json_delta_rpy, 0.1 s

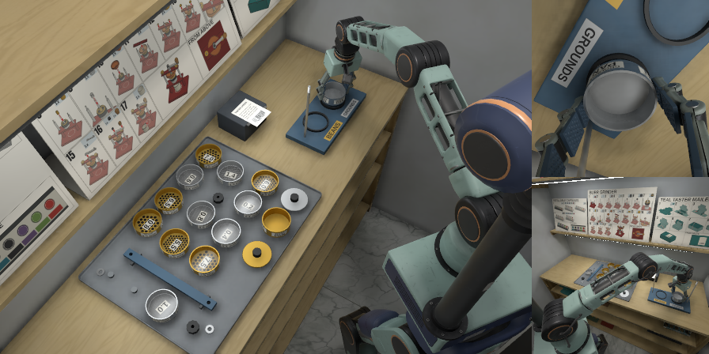R 743 -39 67, 17 -1 -99, 5 100 0, 78. Base. Camera -303 614 1252, 55 -22 -81, -37 -93 0

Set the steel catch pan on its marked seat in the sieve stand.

{"arm": {"position": {"x": 0.2, "y": -0.1, "z": -2.5}, "grip": 0.52}}
